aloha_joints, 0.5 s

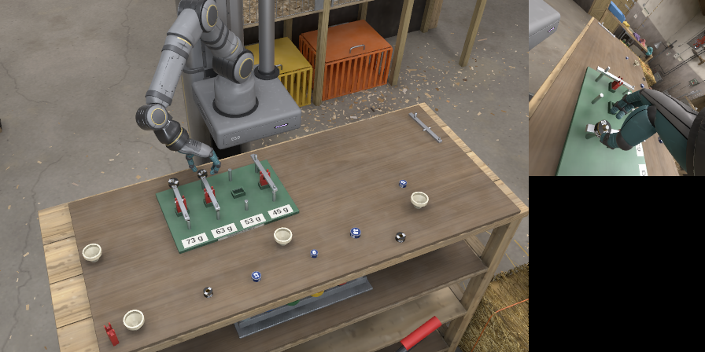R joints 61 24 16 98 30 75 -119, 377 -203 104, -1 3 -100, 46 89 2, 36, tips 12 15 104, 21 63 105, 6 64 105. Torso joints 533. Base. Camera 1423 -440 1160, -65 26 -72, 37 93 -1
[1.065, 0.418, 0.286, 1.710, 0.525, 1.313, -2.084, 0.44, 0.012, 0.015, 0.104, 0.021, 0.063, 0.105, 0.006, 0.064, 0.105, 0.533, 0.000, 0.000, 0.000]

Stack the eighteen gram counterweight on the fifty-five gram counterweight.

[0.823, 0.328, 0.371, 1.782, 0.638, 0.977, -1.642, 0.48, 0.012, 0.014, 0.104, 0.020, 0.065, 0.105, 0.005, 0.064, 0.105, 0.533, 0.000, 0.000, 0.000]
